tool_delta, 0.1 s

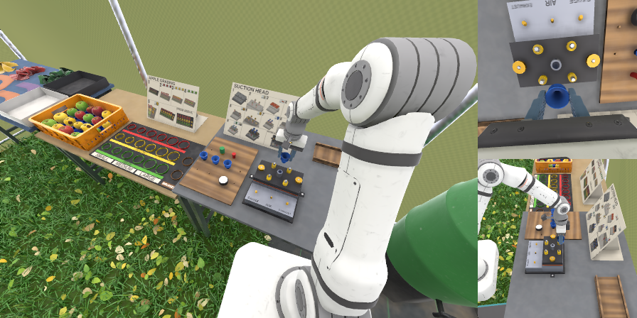R 200 568 493, 0 100 0, -92 -1 40, 40. Base. Camera 737, 0 76 64, 100 0 0

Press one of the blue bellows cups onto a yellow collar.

R507473505501500500490 B500500500
